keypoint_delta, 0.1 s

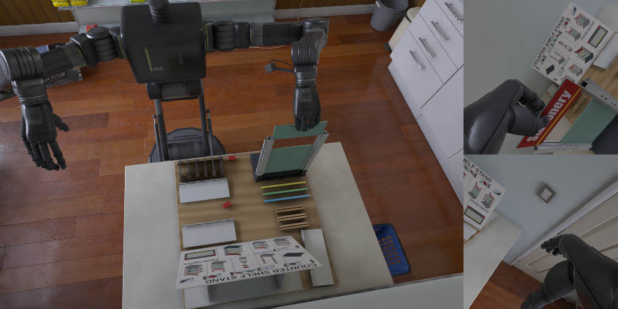R -422 703 400, 0 100 0, 15 0 -99, 96, tips 15 -12 123, 21 106 124, 4 106 125, -13 107 122, -28 104 102. L 253 774 534, 23 97 -11, 12 8 99, 0, tips 15 -39 124, 21 -54 126, 4 -51 125, -13 -47 121, -28 -49 109. Base. Camera 1981, 4 88 48, 100 -4 0

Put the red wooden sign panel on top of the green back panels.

R500500500 L502502486498500518498503518t498488496i499510496m500504498r500502500l500500500 B500500500
